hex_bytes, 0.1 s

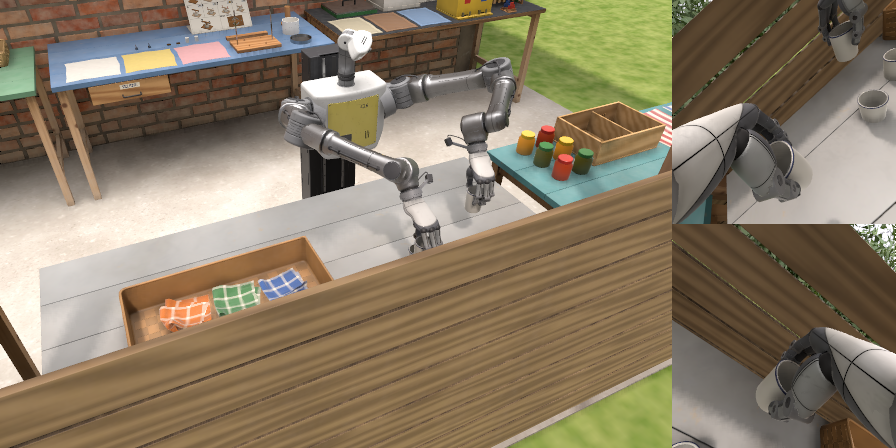R 265 997 1144, 5 99 -11, 42 -12 -90, 51, tips 13 15 134, 25 80 135, 7 84 136, -11 78 131. L 457 997 1394, 0 100 0, -26 0 97, 48, tips 12 -9 134, 25 -72 135, 6 -76 135, -11 -70 131. Base. Camera 1188, 0 62 78, 100 0 0

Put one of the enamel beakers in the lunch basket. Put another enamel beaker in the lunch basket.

800800800800800800A67800800800800800800800800800800800800800800800800800800AD58008008008008008008008008008008008008006F1800
